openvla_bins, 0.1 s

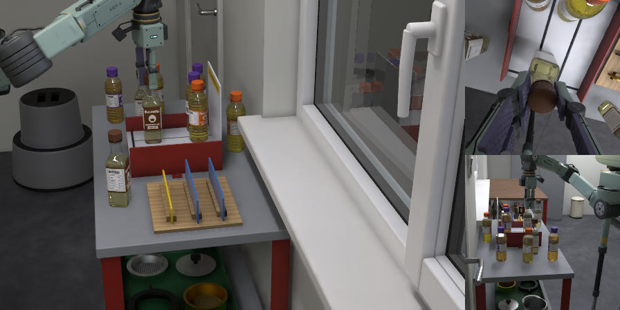R -203 -185 1799, 0 90 43, 46 38 -80, 27. Base. Camera 816, 0 -90 -43

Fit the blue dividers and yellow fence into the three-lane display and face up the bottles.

128 124 126 128 128 128 39 128 128 128
